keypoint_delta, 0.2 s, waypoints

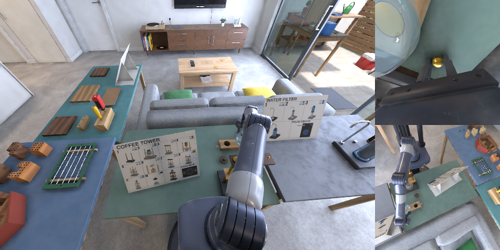R 404 830 654, 0 100 0, -77 0 64, 32. Base. Camera 845, 0 75 66, 100 0 0

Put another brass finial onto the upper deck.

R500500501475499520525499478 B500500500
